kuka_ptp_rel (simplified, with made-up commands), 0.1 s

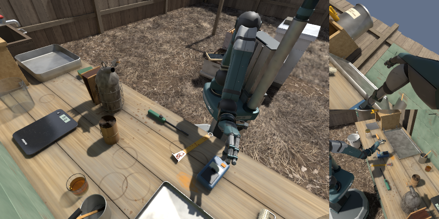R joints -67 12 130 -53 0, 278 546 991, 32 74 -59, 23 54 81, 96, tips 15 -12 123, 21 106 124, 4 106 125. Torso joints 471. Camera 550 806 1495, -12 -71 -70, -99 12 5

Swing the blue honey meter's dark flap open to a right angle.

PTP_REL {A1 0.23, A2 1.16, A3 -0.28, A4 -0.85, A5 0.01}
